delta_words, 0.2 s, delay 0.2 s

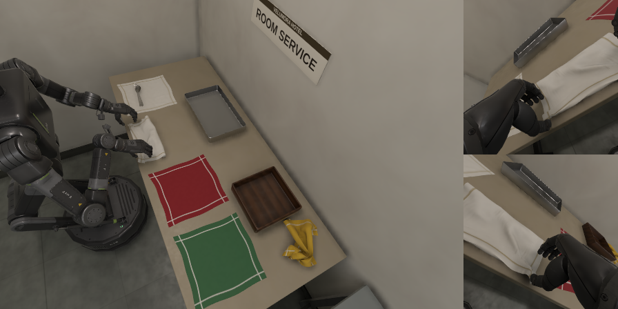R -379 1023 680, 7 100 5, 89 -8 44, 46, tips 15 16 124, 21 78 126, 4 78 125, -13 78 122, -28 81 110. L -493 1021 887, 8 100 3, -89 9 -44, 46, tips 15 -16 124, 21 -78 125, 4 -78 125, -13 -78 122, -28 -81 110. Base. Camera 1875, 7 82 56, 100 -8 0

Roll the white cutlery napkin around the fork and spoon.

R right 18 up 19 away 20 tipaway 3 ccw 1 tipleft 3 open 19t500490500i500509500m500509500r500510500l500509500 L right 32 up 17 away 1 tipnear 5 open 20t500511500i500491500m500491500r500490500l500491499 B500500500
